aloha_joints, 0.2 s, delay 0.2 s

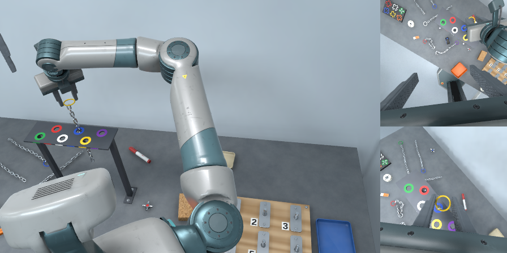R joints 113 23 -96 86 87 -81 61, 749 -86 483, 44 2 -90, 5 -100 1, 38. L joints 147 4 -130 50 -28 107 -145, 594 76 743, 0 0 -100, 0 -100 0, 128. Torso joints 763. Base. Camera -248 -68 1199, 65 -29 -70, -48 -87 -8
[2.566, 0.066, -2.271, 0.879, -0.495, 1.870, -2.533, 1.00, 1.966, 0.394, -1.681, 1.498, 1.523, -1.413, 1.061, 0.30, 0.763, 0.000, 0.000, 0.000]

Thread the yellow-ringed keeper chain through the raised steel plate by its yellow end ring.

[2.567, 0.066, -2.271, 0.880, -0.495, 1.869, -2.533, 1.00, 1.864, 0.438, -1.758, 1.655, 1.335, -1.280, 1.217, 0.00, 0.763, 0.000, 0.000, 0.000]
